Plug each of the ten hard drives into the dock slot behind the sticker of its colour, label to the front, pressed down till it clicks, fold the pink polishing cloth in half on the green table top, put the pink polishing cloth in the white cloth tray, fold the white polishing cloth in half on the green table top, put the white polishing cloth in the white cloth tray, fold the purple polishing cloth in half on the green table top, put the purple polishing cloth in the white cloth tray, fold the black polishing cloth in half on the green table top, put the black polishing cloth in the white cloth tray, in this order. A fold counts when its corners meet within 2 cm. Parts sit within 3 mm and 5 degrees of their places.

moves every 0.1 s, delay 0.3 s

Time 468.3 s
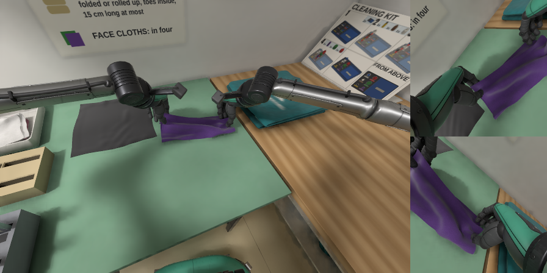C551 R525604351500600497466503594025t515529623i521567624m504570625r487566622l473568609e606546283 L474599344505600496493496400000t516455622i520441625m503442625r487448622l473446609e401536270 E490538

R501501497t501509497i500493498m500494499r500497500l500497500
R501501497499500500500t501507498m500496500r500497500l500497500
Rt500505499i500493499r500497500l500497500
Rt499501500i500494499r500497500l500497500
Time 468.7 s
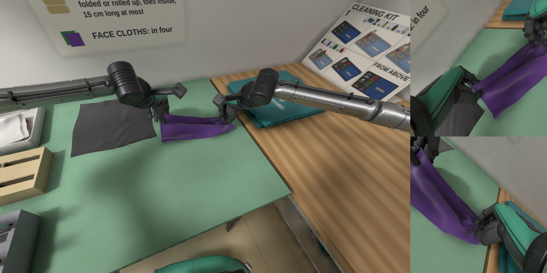C551 R526604350500600497466503594002t517544619i521560623m504563623r487563622l472565609e607546283 L474599344505600496493496400000t516455622i520441625m503442625r487448622l473446609e401536270 E490538

Rt499498501i500496499m500498500r500497500l500497500
Rt499496502i500497500m500499501r500497500l500497500
Rt499495502i500498500
Rt499495502i500499500
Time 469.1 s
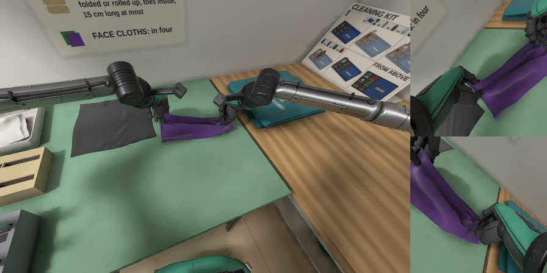C551 R526604349499600496466503594003t516542621i521560624m504561624r487558622l472560609e607546283 L474599344505600496493496400000t516455622i520441625m503442625r487448622l473446609e401536270 E490538

Rt499496501i500499500r500499500l500499500
Rt500496501
Ri500500501
Rt500497501
hold
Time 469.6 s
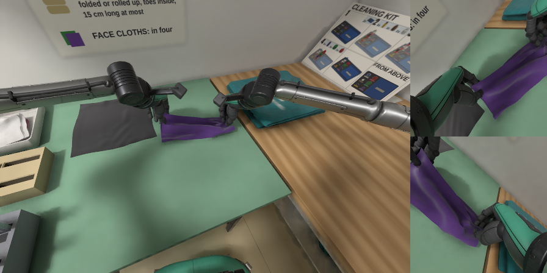C551 R526604349499600496466503594009t516536623i521559625m504561625r487556622l472558609e607546283 L474599344505600496493496400000t516455622i520441625m503442625r487448622l473446609e401536270 E490538

Rr500499500
Rl500499500
hold
R499501502502500501500t500498501i500501500r500501500l500501500
R497499507505500502500r500503500l500503500
R496498509507500502500t500493500i500507500m500506500r500511500l499510500
R496498508506500502500t500492500i500510500m500509501l500512500
Rt500492500r500509500l501511500
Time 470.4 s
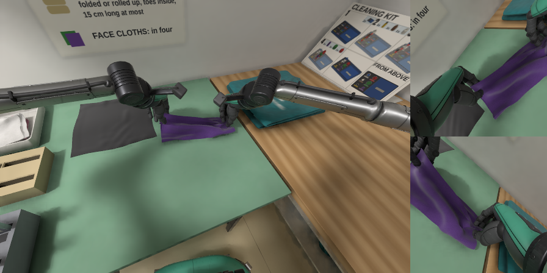C551 R525604351498600499466500594013t515532624i521560625m504561625r487556622l472558609e607547283 L474599344505600496493496400000t516455622i520441625m503442625r487448622l473446609e401537270 E490538

R499499502t500494500m500504500r500506500l501506500
R500501501498500499500
R499503502492500497500t500497500
R499504502491500497500
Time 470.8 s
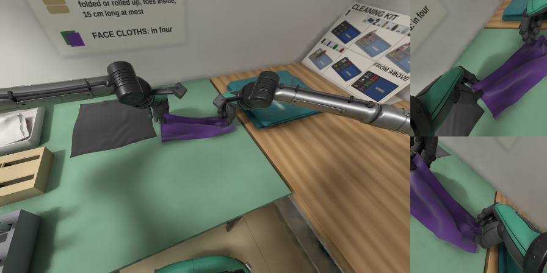C551 R524603353497600504466495594029t515525624i521569625m504569626r487567622l472571609e607547282 L474599344505600496493496400000t516455622i520441625m503442625r487448622l473446609e401536270 E490538

hold
hold
Rt501501500i501500500r500498500l500498500
Rt501506499i500497499m500499500r500494500l500494500
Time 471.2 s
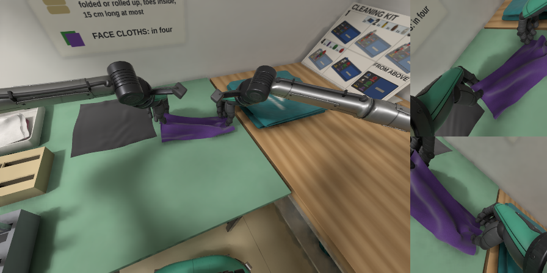C551 R524604353499600496466504594032t515522624i521569625m504569625r487570622l473572609e604547285 L474599344505600496493496400000t516455622i520441625m503442625r487448622l473446609e401536270 E490538

Rt501508499r500495500
hold
Ri500498500r500499500
Rt500501500r500499500l500499500
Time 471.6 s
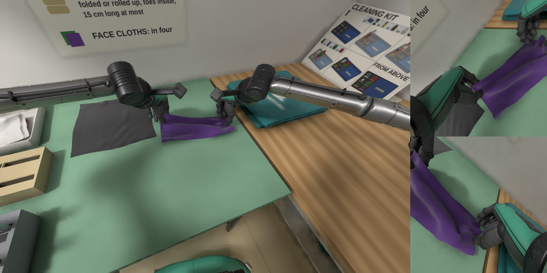C551 R524604353499600496466504594027t516526624i521567625m504569625r487565622l472567609e604547285 L474599344505600496493496400000t516455622i520441625m503442625r487448622l473446609e401536270 E490538

Rm500499500
R501502498t499499500r500498500l500499500
R501502496t499498500l500499500
R502502495i500501501
R503502494t500497501
R503502493
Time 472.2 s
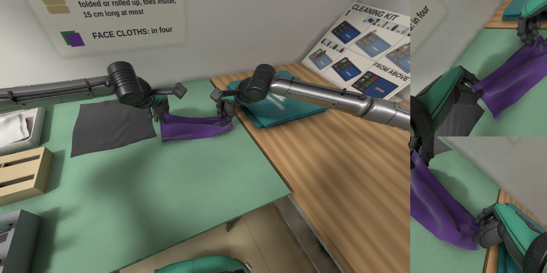C551 R524604353500600496466504594024t515528623i521566625m504570625r487563622l472565609e604547285 L474599344505600496493496400000t516455622i520441625m503442625r487448622l473446609e401536270 E490538

R504502493
R504503493l500499500
R503503493
R503503493i500495499
